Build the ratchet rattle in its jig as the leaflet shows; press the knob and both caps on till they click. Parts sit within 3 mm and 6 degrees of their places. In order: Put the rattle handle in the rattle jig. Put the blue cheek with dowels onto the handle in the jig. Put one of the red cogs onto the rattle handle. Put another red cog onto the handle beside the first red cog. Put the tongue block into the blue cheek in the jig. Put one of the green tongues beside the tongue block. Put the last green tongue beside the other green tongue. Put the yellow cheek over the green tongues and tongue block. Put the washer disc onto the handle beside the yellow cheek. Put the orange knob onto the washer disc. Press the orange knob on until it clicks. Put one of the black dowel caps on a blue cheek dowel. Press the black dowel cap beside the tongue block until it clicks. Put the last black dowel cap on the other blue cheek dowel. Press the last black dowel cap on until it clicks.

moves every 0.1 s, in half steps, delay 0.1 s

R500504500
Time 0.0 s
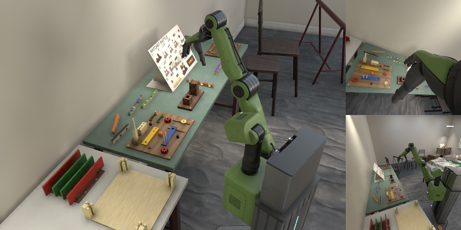C537 R520674573500600500430500571096t515488623i521606624m504606625r487607622e570684529

E490505
E466518
R501502499 E432535
E401551
E382561
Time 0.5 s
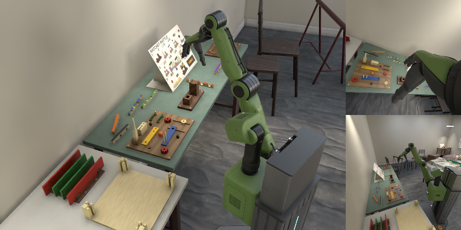C537 R520674573500600500430500571096t515488623i521606624m504606625r487607622e570684529

E381563
E397554
E429538
hold
hold
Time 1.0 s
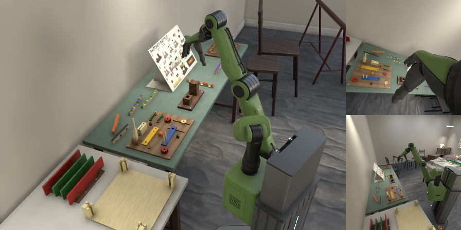C537 R520674573500600500430500571096t515488623i521606624m504606625r487607622e570684529

hold
hold
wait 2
R498504502
R485510519500504506500
R468516543499510512500
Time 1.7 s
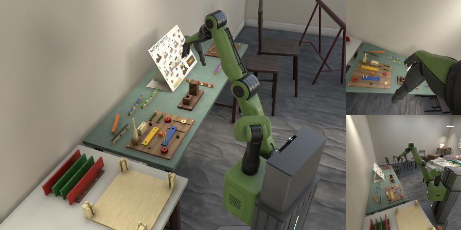C537 R520674573500600500430500571096t515488623i521606624m504606625r487607622e570685529

R457522558499514518500
R466518543499510512500
R487508513500504506500
hold
hold
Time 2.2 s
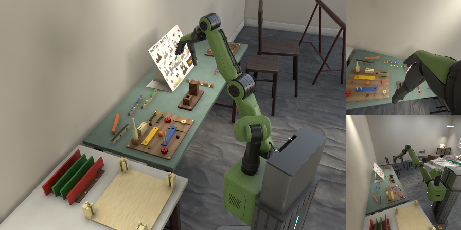C537 R512677583491600500436494577096t515488623i521606624m504606625r487607622e567687534

hold
hold
hold
hold
hold
hold
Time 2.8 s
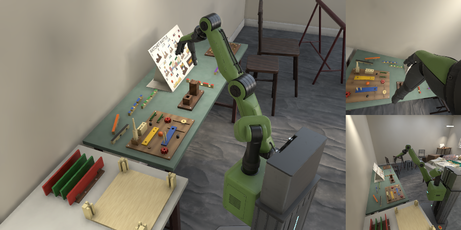C537 R513677583490600500436493577096t515488623i521606624m504606625r487607622e568687533

Re498500502
R500496498e498494502
R500488500e498486502
R500480500e498476502
R500472500e498468502
R500464500e494466506
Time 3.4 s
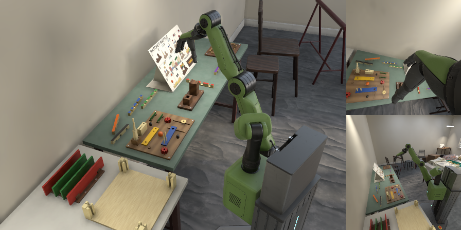C537 R513673582490600500436493577096t515488623i521606624m504606625r487607622e567684534

R500458500e481474517
R500452500e479476521
R500452500e487466511
R500454498e498458502
R500454498e500454498
